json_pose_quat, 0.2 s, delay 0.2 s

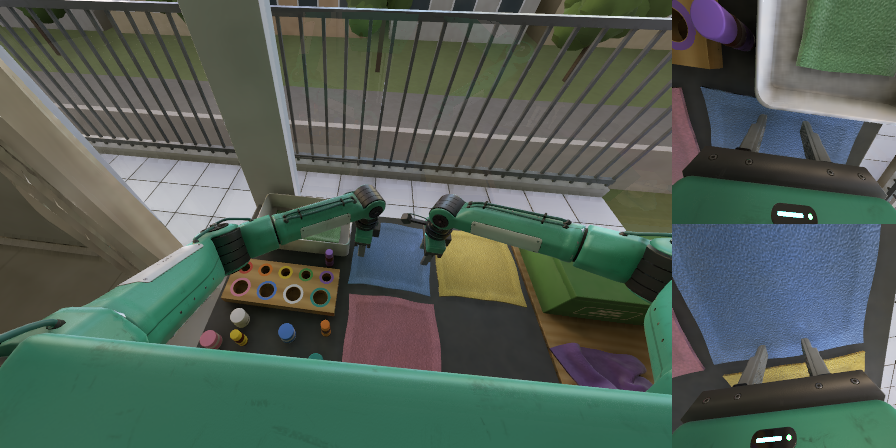R 564 -241 34, 0 1 -100, 100 -9 0, 50. L 578 -42 33, -2 0 -100, 100 -9 -2, 50. Base. Head 5 52. Camera 131 5 722, 61 5 -79, 9 -100 0
{"right": {"position": [0.564, -0.241, 0.034], "rotation": [0.002, -0.737, -0.676, -0.002], "gripper": 0.050}, "left": {"position": [0.578, -0.042, 0.033], "rotation": [0.006, -0.738, -0.675, 0.008], "gripper": 0.050}, "base": [0.000, 0.000, 0.000], "head": [0.088, 0.908]}

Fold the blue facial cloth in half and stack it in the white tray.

{"right": {"position": [0.564, -0.242, 0.014], "rotation": [0.001, -0.737, -0.676, -0.002]}, "left": {"position": [0.578, -0.042, 0.013], "rotation": [0.005, -0.738, -0.675, 0.008]}}
